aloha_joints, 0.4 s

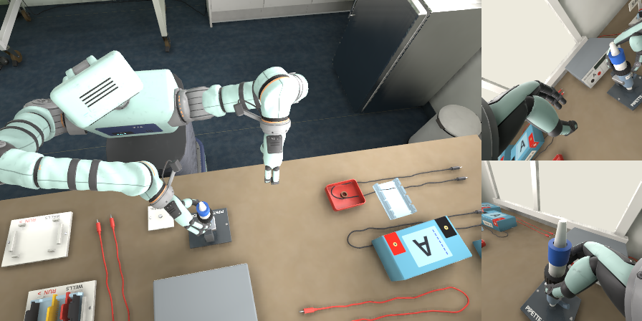R joints 148 29 -96 93 -109 44 -79, 507 230 153, -15 59 -79, 97 23 -1, 45, tips 13 10 104, 17 69 105, 4 68 105. L joints -15 106 88 103 144 -124 71, 447 401 272, 0 0 -100, -100 1 0, 36, tips 13 -15 104, 17 -64 105, 3 -64 105. Torso joints 67. Base. Camera 723 285 875, -45 8 -89, 12 99 3
[-0.255, 1.853, 1.533, 1.790, 2.516, -2.162, 1.238, 0.45, 0.013, -0.015, 0.104, 0.017, -0.064, 0.105, 0.003, -0.064, 0.105, 2.589, 0.507, -1.669, 1.628, -1.911, 0.771, -1.372, 0.56, 0.013, 0.010, 0.104, 0.017, 0.069, 0.105, 0.004, 0.068, 0.105, 0.067, 0.000, 0.000, 0.000]

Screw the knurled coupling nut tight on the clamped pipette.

[-0.255, 1.852, 1.533, 1.790, 2.516, -2.162, 1.237, 0.44, 0.013, -0.015, 0.104, 0.017, -0.064, 0.105, 0.003, -0.064, 0.105, 2.589, 0.506, -1.669, 1.628, -1.913, 0.771, -1.370, 0.29, 0.013, 0.018, 0.104, 0.017, 0.062, 0.105, 0.004, 0.063, 0.105, 0.067, 0.000, 0.000, 0.000]
